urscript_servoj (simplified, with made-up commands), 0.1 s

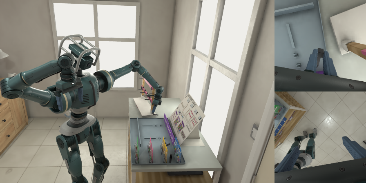R joints 166 57 -128 97 -50 115 -145, 333 -338 509, 1 0 -100, 0 -100 0, 110. L joints -47 116 6 83 124 -61 4, 368 523 101, -17 -9 -98, -20 98 -6, 15. Torso joints 491. Base. Camera 1034 -897 933, -47 79 -38, 85 52 3
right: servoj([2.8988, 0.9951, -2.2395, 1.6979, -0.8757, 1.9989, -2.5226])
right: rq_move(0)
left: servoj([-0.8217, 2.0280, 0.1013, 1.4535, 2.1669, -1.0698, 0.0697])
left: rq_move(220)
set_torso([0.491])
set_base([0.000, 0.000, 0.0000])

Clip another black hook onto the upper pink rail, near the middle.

left: servoj([-0.7095, 1.9935, 0.0692, 1.5060, 2.1011, -1.1063, -0.0434])
left: rq_move(254)
